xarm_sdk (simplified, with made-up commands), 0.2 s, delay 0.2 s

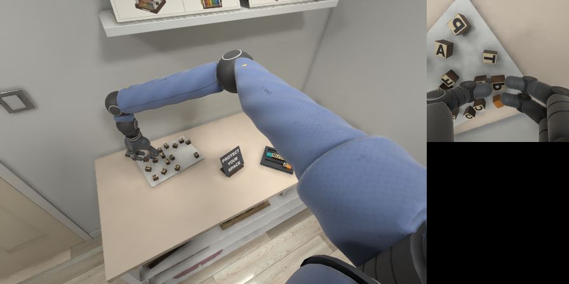R 850 88 62, 19 -5 -98, 38 93 3, 16, tips 0 -20 158, 15 20 160, -15 16 159. Camera 136 -29 801, 67 -23 -70, -32 -95 0
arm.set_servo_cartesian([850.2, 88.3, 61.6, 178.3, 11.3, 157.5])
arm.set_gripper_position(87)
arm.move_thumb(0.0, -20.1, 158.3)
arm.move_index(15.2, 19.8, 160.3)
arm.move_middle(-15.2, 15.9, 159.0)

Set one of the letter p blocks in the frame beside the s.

arm.set_servo_cartesian([835.6, 46.9, 89.6, 178.8, 10.8, 161.5])
arm.set_gripper_position(4)
arm.move_thumb(0.0, -17.5, 156.7)
arm.move_index(15.2, 15.9, 158.4)
arm.move_middle(-15.2, 15.9, 158.6)
